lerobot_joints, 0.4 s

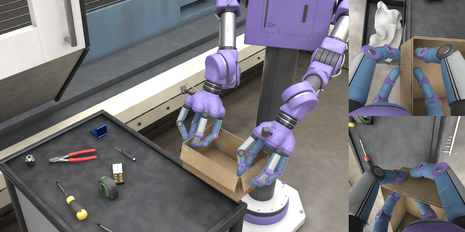R joints 43 -7 85 25 -130 -60, 758 -266 1055, 41 -25 -88, -13 94 -32, 16, tips 0 -16 177, 24 -2 176, -5 19 176, -21 4 174. L joints 65 -17 39 33 -83 145, 885 -60 1059, 48 -40 -78, 16 -83 53, 48, tips 0 33 179, 31 0 179, 1 -35 180, -31 0 179. Camera 1859 -53 1950, -79 -20 -58, -24 97 -1
{"right_j1.pos": 43.2, "right_j2.pos": -7.5, "right_j3.pos": 85.0, "right_j4.pos": 24.9, "right_j5.pos": -129.6, "right_j6.pos": -60.5, "right_grip.pos": 8, "right_thumb_x.pos": 0.0, "right_thumb_y.pos": -16.1, "right_thumb_z.pos": 176.7, "right_index_x.pos": 24.0, "right_index_y.pos": -1.6, "right_index_z.pos": 176.2, "right_middle_x.pos": -4.9, "right_middle_y.pos": 19.1, "right_middle_z.pos": 175.6, "right_ring_x.pos": -21.4, "right_ring_y.pos": 4.3, "right_ring_z.pos": 174.3, "left_j1.pos": 65.0, "left_j2.pos": -17.4, "left_j3.pos": 39.0, "left_j4.pos": 33.4, "left_j5.pos": -83.0, "left_j6.pos": 144.6, "left_grip.pos": 25, "left_thumb_x.pos": 0.0, "left_thumb_y.pos": 33.1, "left_thumb_z.pos": 179.1, "left_index_x.pos": 31.5, "left_index_y.pos": 0.0, "left_index_z.pos": 179.1, "left_middle_x.pos": 0.6, "left_middle_y.pos": -34.6, "left_middle_z.pos": 179.5, "left_ring_x.pos": -31.5, "left_ring_y.pos": 0.0, "left_ring_z.pos": 179.1}

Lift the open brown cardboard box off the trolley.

{"right_j1.pos": 43.2, "right_j2.pos": -7.5, "right_j3.pos": 85.0, "right_j4.pos": 25.1, "right_j5.pos": -129.6, "right_j6.pos": -60.4, "right_grip.pos": 0, "right_thumb_x.pos": -3.0, "right_thumb_y.pos": 11.9, "right_thumb_z.pos": 155.7, "right_index_x.pos": -10.9, "right_index_y.pos": 10.2, "right_index_z.pos": 150.2, "right_middle_x.pos": 19.1, "right_middle_y.pos": -10.9, "right_middle_z.pos": 153.6, "right_ring_x.pos": -0.4, "right_ring_y.pos": -19.7, "right_ring_z.pos": 160.3, "left_j1.pos": 65.0, "left_j2.pos": -17.5, "left_j3.pos": 39.0, "left_j4.pos": 33.4, "left_j5.pos": -83.0, "left_j6.pos": 144.6, "left_grip.pos": 20, "left_thumb_x.pos": 0.0, "left_thumb_y.pos": 23.8, "left_thumb_z.pos": 179.2, "left_index_x.pos": 21.9, "left_index_y.pos": 0.0, "left_index_z.pos": 179.2, "left_middle_x.pos": 0.2, "left_middle_y.pos": -34.8, "left_middle_z.pos": 179.2, "left_ring_x.pos": -21.9, "left_ring_y.pos": 0.0, "left_ring_z.pos": 179.2}
